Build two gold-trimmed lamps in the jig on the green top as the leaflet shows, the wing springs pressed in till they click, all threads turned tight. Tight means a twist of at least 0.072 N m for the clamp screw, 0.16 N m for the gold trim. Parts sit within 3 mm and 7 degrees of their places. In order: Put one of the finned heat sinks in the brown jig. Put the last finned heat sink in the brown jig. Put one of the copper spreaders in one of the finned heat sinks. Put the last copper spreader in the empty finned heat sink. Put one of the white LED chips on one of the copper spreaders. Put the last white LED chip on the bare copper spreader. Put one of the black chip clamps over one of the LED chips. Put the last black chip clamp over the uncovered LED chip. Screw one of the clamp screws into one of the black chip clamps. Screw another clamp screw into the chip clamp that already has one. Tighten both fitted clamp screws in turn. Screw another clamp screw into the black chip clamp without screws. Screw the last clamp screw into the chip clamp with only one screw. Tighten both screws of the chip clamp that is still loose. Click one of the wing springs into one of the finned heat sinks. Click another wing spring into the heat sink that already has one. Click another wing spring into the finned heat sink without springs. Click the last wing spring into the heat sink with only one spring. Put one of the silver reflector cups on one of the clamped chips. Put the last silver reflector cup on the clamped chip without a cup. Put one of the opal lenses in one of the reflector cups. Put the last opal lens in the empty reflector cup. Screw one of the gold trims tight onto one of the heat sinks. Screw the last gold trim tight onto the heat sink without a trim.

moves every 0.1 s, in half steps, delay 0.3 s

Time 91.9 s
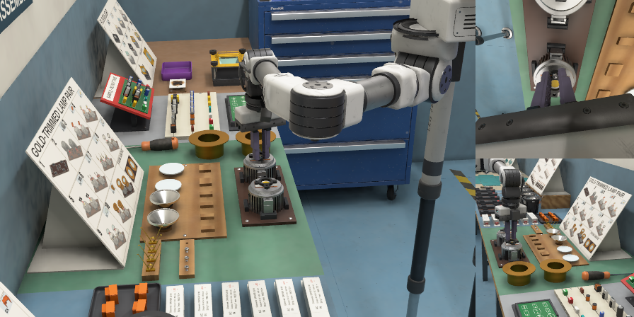C526 R510668596501600501416501446014e532602507

R498502501500386500500
R498502501500386500500
R500502500500386500500
R500502500499386498500e499494503
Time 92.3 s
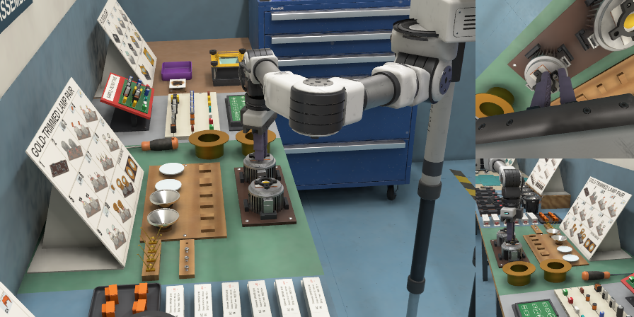C526 R510668596501600501483501401014e532601508

R499502498499386498500
R500502500499386498500
R499502498497386499500
R500502500497392499486e498494501
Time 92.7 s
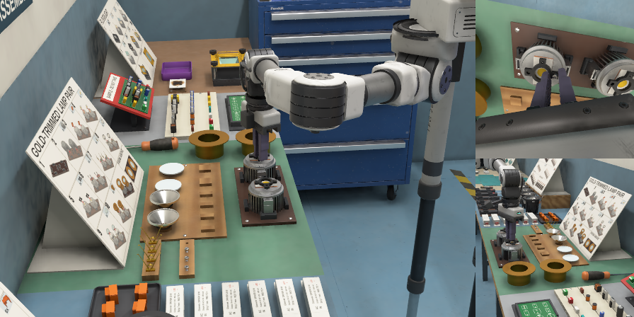C526 R510668596500600501569501428014e532599508

R499502498500432500500
R500502500500474500500
hold
hold
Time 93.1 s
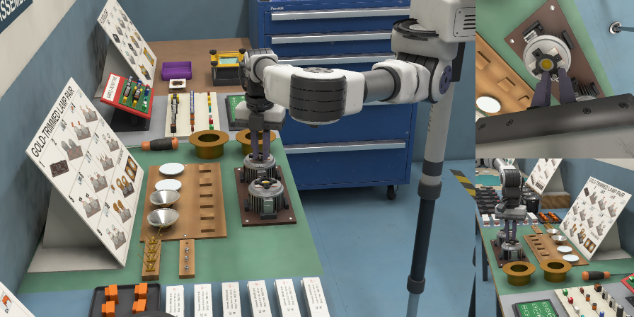C526 R510668596500600501599500490013e532598508

hold
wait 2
R502502499500510500500
R502502499500550500500
R502502499500596500500
